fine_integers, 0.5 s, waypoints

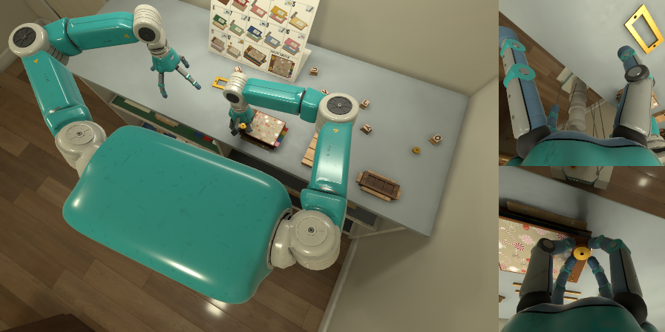R 377 39 50, -1 0 -100, 56 83 0, 30, tips 0 -22 123, 22 0 123, 0 22 123, -21 0 123. L 397 289 179, 0 0 -100, 100 -8 0, 124, tips 0 69 123, 94 0 110, 0 -69 123, -96 0 108. Base. Camera -12 -202 845, 29 19 -94, 38 -92 -6
37747,3947,4967,-9207,-29968,0,3019,0,-2191,12337,2162,0,12328,0,2168,12315,-2133,0,12343,39659,28882,17928,23117,21235,-36,12408,0,6877,12336,9448,0,11015,0,-6872,12333,-9600,0,10849,0,0,0

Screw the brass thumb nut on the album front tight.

37719,3915,4974,8405,-30228,-4,3013,0,-2210,12363,2130,0,12324,0,2181,12311,-2145,0,12340,39656,28867,17947,23118,21234,-33,12354,0,6908,12335,9611,0,10857,0,-6864,12340,-9569,0,10890,0,0,-1
